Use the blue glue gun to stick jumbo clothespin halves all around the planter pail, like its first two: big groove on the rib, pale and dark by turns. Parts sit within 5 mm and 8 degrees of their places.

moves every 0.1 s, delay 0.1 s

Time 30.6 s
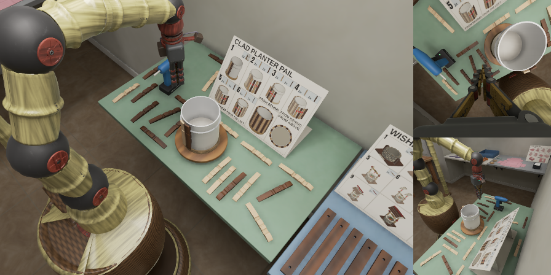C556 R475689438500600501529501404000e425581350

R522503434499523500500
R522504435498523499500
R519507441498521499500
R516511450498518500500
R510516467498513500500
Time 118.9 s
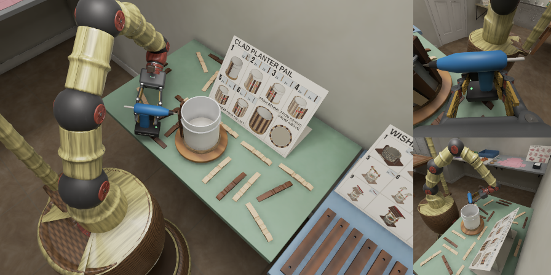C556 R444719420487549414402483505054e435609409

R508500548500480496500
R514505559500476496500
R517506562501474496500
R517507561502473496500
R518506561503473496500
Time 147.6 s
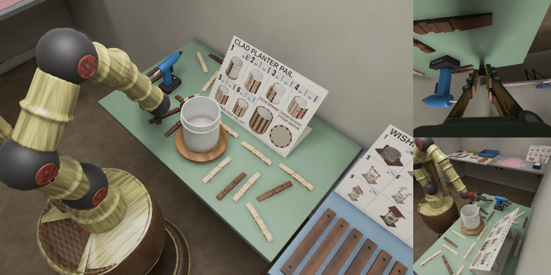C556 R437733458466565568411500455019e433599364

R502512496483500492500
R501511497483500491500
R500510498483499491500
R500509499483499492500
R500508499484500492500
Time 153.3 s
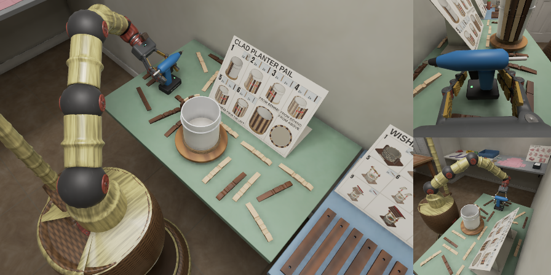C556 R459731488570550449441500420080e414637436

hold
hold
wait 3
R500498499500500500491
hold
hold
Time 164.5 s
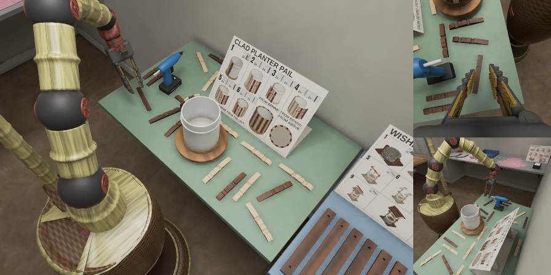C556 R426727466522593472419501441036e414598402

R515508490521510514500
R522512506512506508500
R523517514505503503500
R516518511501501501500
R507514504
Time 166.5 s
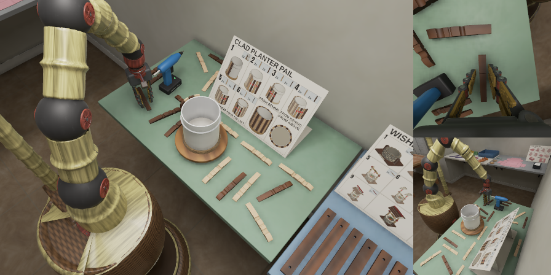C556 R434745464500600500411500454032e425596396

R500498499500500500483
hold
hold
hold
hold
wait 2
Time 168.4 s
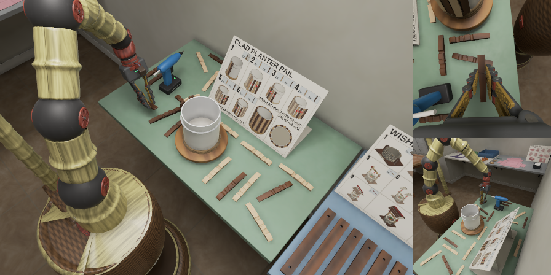C556 R442731449529591471430500429018e420594393

R521482464481478474500
R520481464484478473500
R520481465485478472500
R520481465487478471500
R520481466490479470500
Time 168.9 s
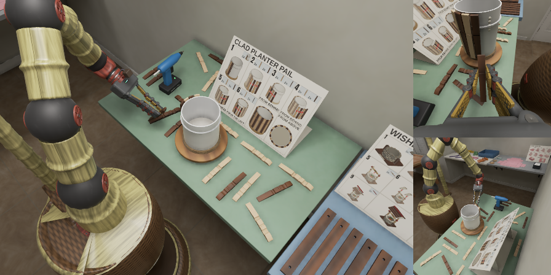C556 R453723431577556469462500407018e409596394

R519481467493479470500
R519482468494479470500
R520484472496481473500
R521487477499485479500
R519492486500490487500
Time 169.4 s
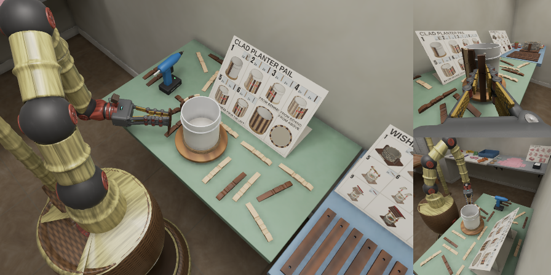C556 R462715416599512495495500400018e399604399

R514496492500495494500
R507498497
R502499498500500499500
Re496501514
Re496500513
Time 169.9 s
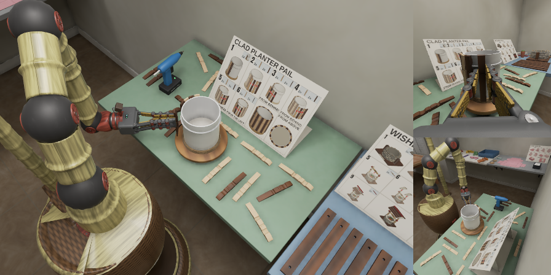C556 R468713413600500504504500400018e401609403

Re497499509
hold
hold
hold
R501499498
R503500497
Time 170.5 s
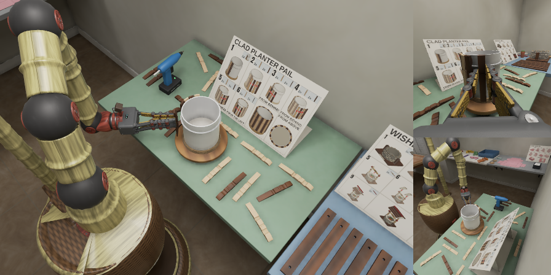C556 R468713413600500504504500400018e400609404

R505501497500499500500
R505501497
R505500497500499500500
R505499498
hold
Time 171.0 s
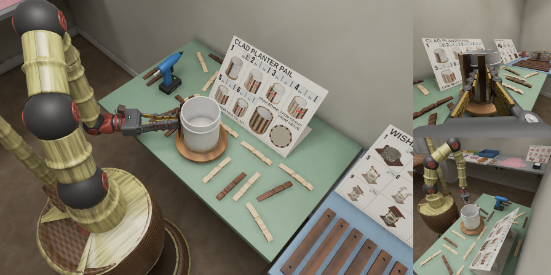C556 R470714412600500505505500400018e402610405

R502498499
Re499502508
hold
R501499499
hold
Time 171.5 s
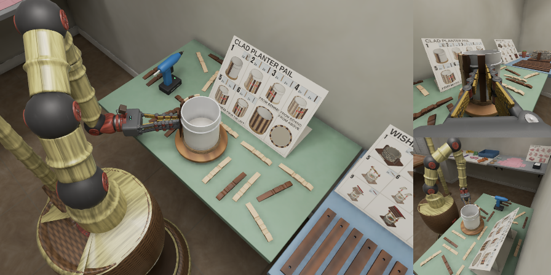C556 R471714412600500505505500400018e403610406

hold
R501499498
R500499498
hold
R500498499
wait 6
R501499499
hold
hold
hold
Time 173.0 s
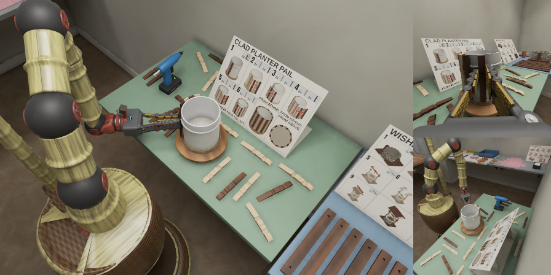C556 R472714412600500505505500400018e403610406

hold
hold
hold
R501498498
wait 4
R501498498500500500510
R501498498500500500509
hold
hold
R500499499
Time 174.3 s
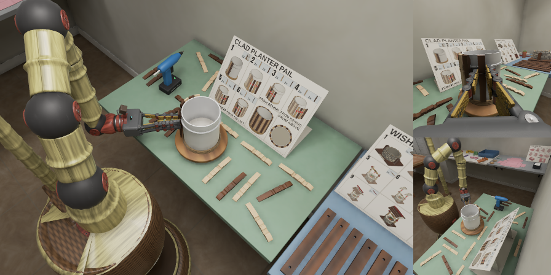C556 R472714412600500506506500400023e403610406

hold
R498499499
R496498498
R490498498
R481499498
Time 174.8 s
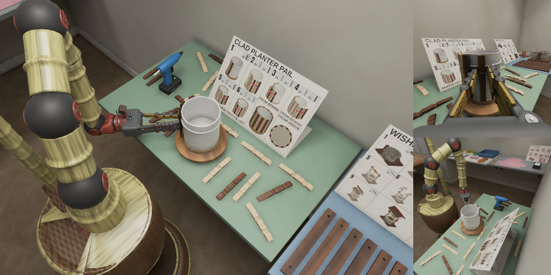C556 R471714412600500505505500400028e402610406

R476499498
R477499498
R485499498
R494499498
hold
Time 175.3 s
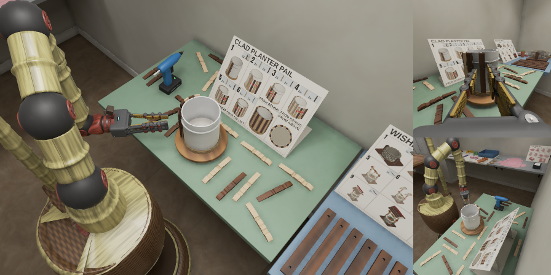C556 R461714412600500506506500400028e393610404

hold
R501498492500506503512
R503497484501514508500
R507495473502524516500
R509495463505534522500
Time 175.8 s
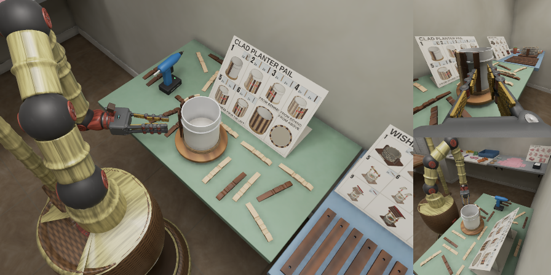C556 R461714408599508492492500400028e395607402

R509495456509540525500
R509495455512542525500
R508494457515541523500
R507494459518540520500
R509498465520538516500
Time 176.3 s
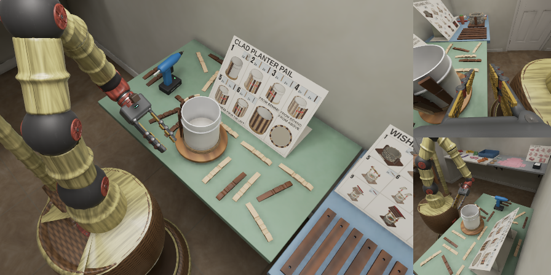C556 R466712388567548443435501424040e418587378

R513502471520536513500
R518507478520535510500
R523512485521535506500
R528516490522534503500
R531519491524535500500
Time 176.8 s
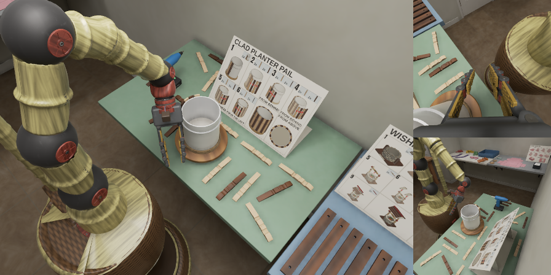C556 R474715375511581442402500481040e430580357

R534521491526538497500
R537523491526540493500
R538523492525540489500
R533524493520534488500
R524525494514525489500
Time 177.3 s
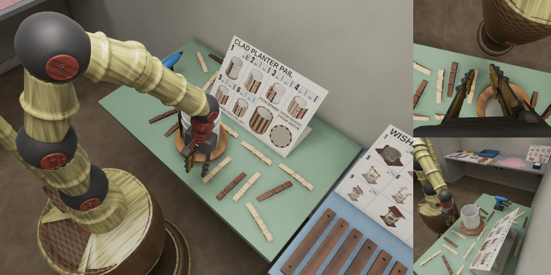C556 R493727371491598485413499549040e438580348

R513522497507515492500
R504517499
R499509500501501498500
hold
hold
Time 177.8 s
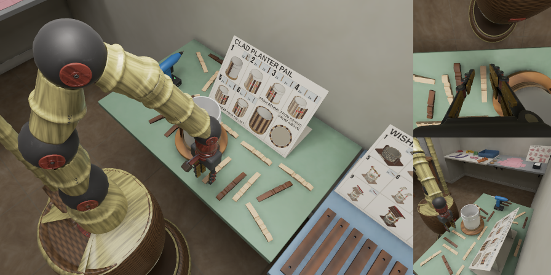C556 R500737370499600500428499570040e444583347

hold
hold
hold
R499499500
R499499501
hold
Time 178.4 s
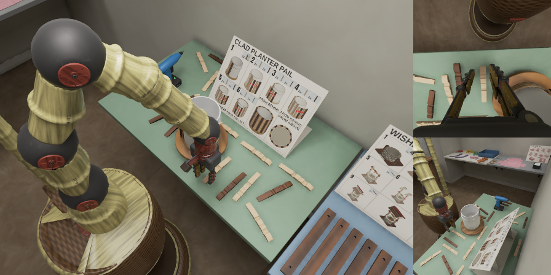C556 R500737370500600500428500569040e444583347

hold
hold
R499503500500500500490
R499509500
R499515500
R499517500
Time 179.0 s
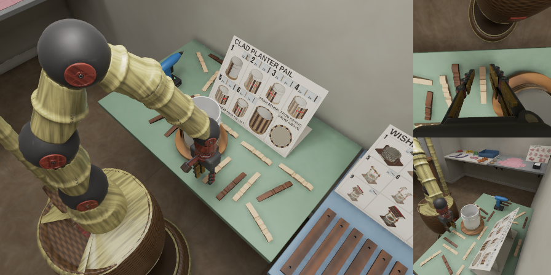C556 R500740370500600500428500569038e446584348

R498513500
R498508499
R499503499
hold
hold
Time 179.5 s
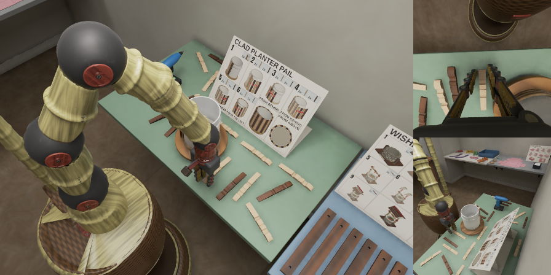C556 R500746370500600500428500569030e451586350

R499498500500500500488
hold
hold
R499499499
hold
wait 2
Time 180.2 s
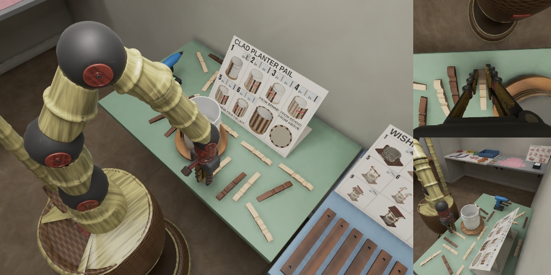C556 R500746370500600500428500569019e451586350

hold
R500492499
R499483500
R494468501499503500500
R489455503498506502500
R482444506496511504500
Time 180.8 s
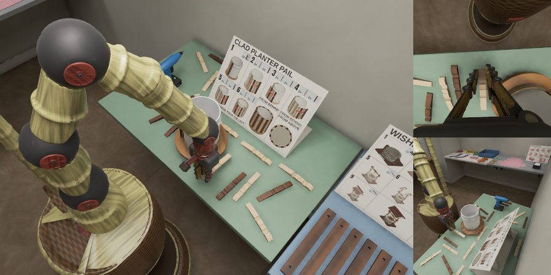C556 R498737371499600499430500571019e445583348

R476439508495514505500
R473437509495516506500
R472437509496517507500
R472436510496518508500
R472436510496518509500
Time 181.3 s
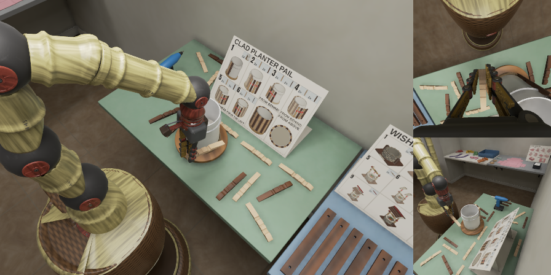C556 R485706375490599493451501587019e420577338

R471438511497518509500
R470443515498520510500
R468456525498525512500
R465471537498530515500
R463485548500534518500
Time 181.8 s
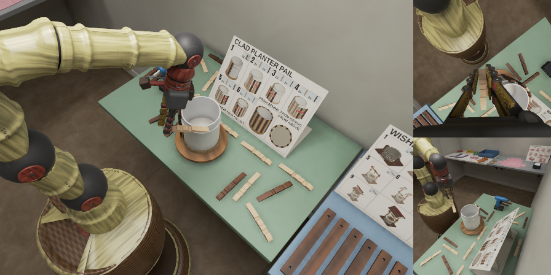C556 R469678385472596496487500599019e409576330

R461494555502538519500
R459498558505540519500
R459498559508541518500
R460497559511541517500
R461498558513540515500
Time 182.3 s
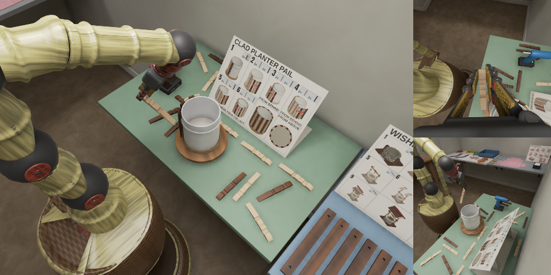C556 R449676415451582530553500585019e411576331

R465501559513536512500
R469505559513532509500
R476514558509522506500
R482523556506512504500
R487529558503506502500
